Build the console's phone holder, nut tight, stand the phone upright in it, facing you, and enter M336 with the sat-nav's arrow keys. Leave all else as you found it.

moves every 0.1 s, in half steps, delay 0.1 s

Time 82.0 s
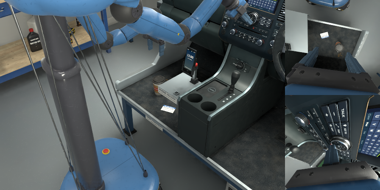C537 R628671615570571500566435537000e534655562 L509729653500600500436500577088e443684612

R505502505
R508500508
R507500506
R499496498
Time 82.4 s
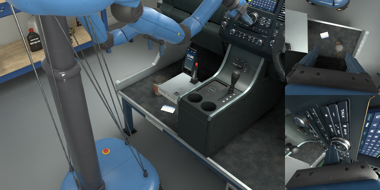C537 R628671615570571499566435537000e534655562 L509729653500600500436500577088e443684612

R489490487
R500480482
R517472479
R523480491
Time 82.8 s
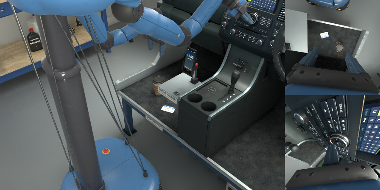C537 R629668613570571500566435537000e534657561 L510730653499600500436500577088e443684612

R519498505
R516506512
R510504511
R498498500
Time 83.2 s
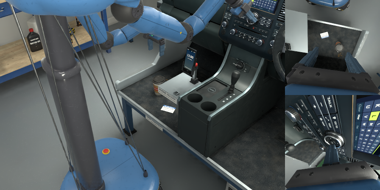C537 R632668613570571499566435537000e537653562 L510729653500600500436500577088e443684612

R491496494
R497498497
R505502505
R508502508
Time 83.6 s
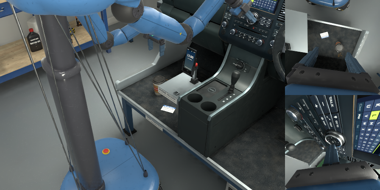C537 R632667613570571500566435537000e536654561 L510729653499600500436500577088e443684612

R507500506
R497496497
R484492490
R477494501
